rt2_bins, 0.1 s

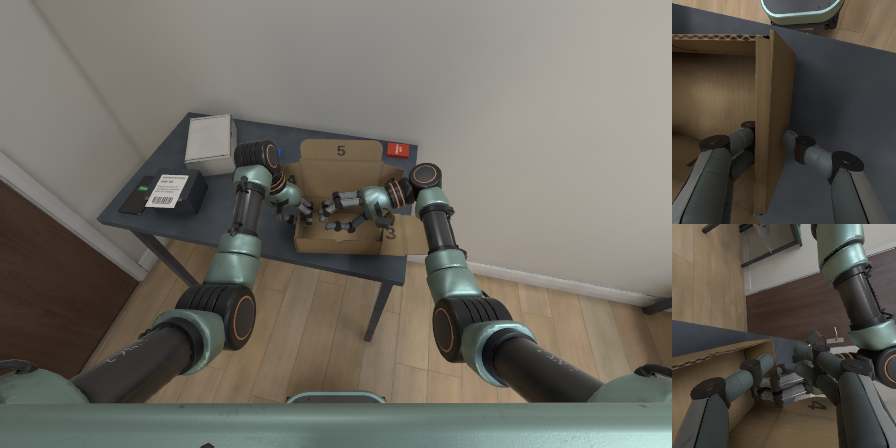R 517 18 897, -21 93 -30, 12 33 94, 21, tips 0 -20 144, 12 18 146, -12 19 145. L 580 100 805, 0 -27 -96, 0 96 -27, 3, tips 0 6 140, 12 -14 144, -12 -15 144. Base. Head 0 55. Camera 123 0 1445, 57 0 -82, 0 -100 0

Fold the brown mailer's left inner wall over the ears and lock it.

0 128 139 121 129 118 131 198 128 128 128 128 128 128 128 128 128 128 128 128 128 128 128 255 128 128 128 128 128 128 128 128 128 128 128 128 128 128
